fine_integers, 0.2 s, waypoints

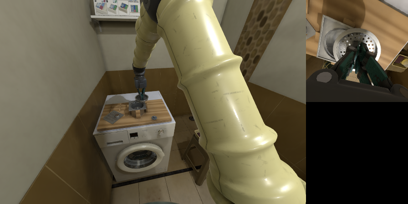R 820 -141 161, 0 -2 -100, 0 -100 2, 4. Camera 135 -26 564, 80 -24 -55, -29 -96 0
81993,-14132,16057,31255,-30,76,381

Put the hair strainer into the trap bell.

80097,-9828,14136,31431,4,-2,0
